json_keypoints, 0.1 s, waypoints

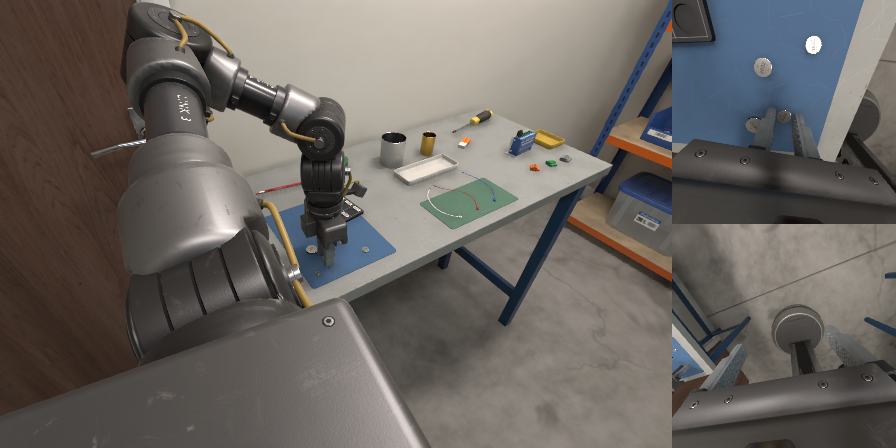R 455 44 294, 0 0 -100, 0 -100 0, 110. L 277 567 12, 1 0 -100, 0 -100 0, 24. Camera 84 78 544, 31 70 -65, 92 -40 0
{"right": {"points": [454.6, 44.5, 414.4, 454.5, 109.4, 294.3, 454.7, -20.6, 294.4]}, "left": {"points": [276.0, 567.2, 132.1, 276.7, 545.0, 12.2, 276.6, 589.1, 12.1]}}

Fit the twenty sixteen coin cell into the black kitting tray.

{"right": {"points": [454.9, 44.8, 414.5, 454.8, 109.7, 294.4, 454.9, -20.3, 294.5]}, "left": {"points": [276.0, 566.9, 131.6, 276.4, 547.8, 11.6, 276.4, 585.8, 11.6]}}
